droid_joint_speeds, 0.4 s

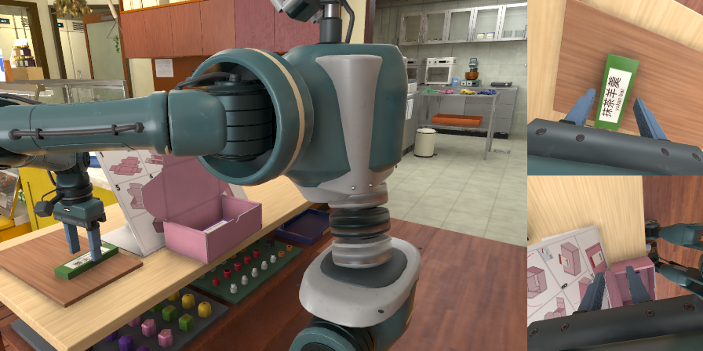R joints 92 56 -79 118 99 -97 -29, 389 -207 220, -1 7 -100, -100 -4 1, 35. L joints 90 45 -111 92 89 -70 -35, 488 243 42, 0 1 -100, 99 13 0, 62. Torso joints 435. Base. Camera -259 599 430, 56 -78 -29, -81 -58 -2

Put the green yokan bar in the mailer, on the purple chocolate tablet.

[0.00, 0.00, 0.00, 0.00, 0.00, 0.00, 0.00, 0.68, -0.08, -0.03, -0.01, -0.06, -0.04, 0.06, -0.01, 0.61, 0.001, 0.000, 0.000, 0.000]
